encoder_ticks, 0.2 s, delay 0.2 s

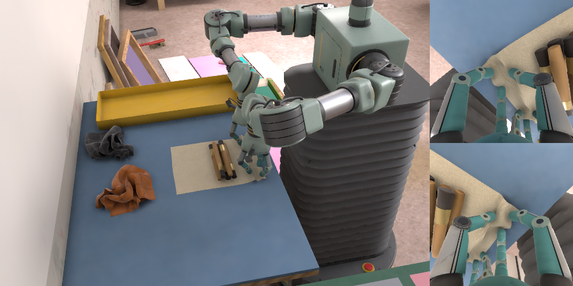R joints 92 15 -109 119 -123 87 80, 363 -19 15, 0 1 -100, -100 0 0, 32, tips 0 -21 147, 20 12 146, -25 14 147. L joints 100 31 -120 129 -122 77 76, 364 131 15, 0 0 -100, 100 0 0, 34, tips 0 23 146, 20 -12 146, -25 -14 147. Torso joints 311. Base. Camera 619 1151 961, -10 -78 -62, -98 16 -5
3091,2222,813,3408,646,3033,2956,32,0,-21,147,20,12,146,-25,14,147,3180,2401,678,3513,663,2921,2916,34,0,23,146,20,-12,146,-25,-14,147,311,0,0,2048

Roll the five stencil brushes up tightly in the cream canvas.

3091,2223,809,3393,649,3032,2942,23,0,-13,147,14,9,146,-24,14,147,3179,2400,676,3498,667,2920,2903,26,0,16,147,15,-9,147,-24,-13,147,310,0,0,2048
